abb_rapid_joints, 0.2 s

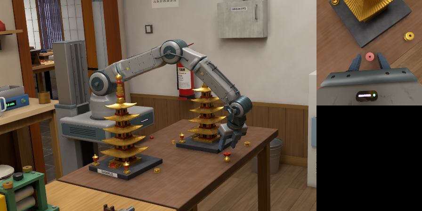R joints -8 64 -3 70 22 72 27, 599 133 42, -42 27 -87, 54 84 0, 49. Torso joints 528. Base. Camera 1373 -1442 631, -56 80 -22, 82 57 -6
MoveAbsJ [-8.4,64.1,-3.3,69.9,22.3,71.7,27.1], vmax, fine, tool0;
g_MoveTo 49.2;
Set_torso [528.5];
Set_base [0.0,0.0,0.0];

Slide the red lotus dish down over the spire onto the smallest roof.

MoveAbsJ [-8.6,66.2,-3.0,69.8,22.6,69.6,26.7], vmax, fine, tool0;
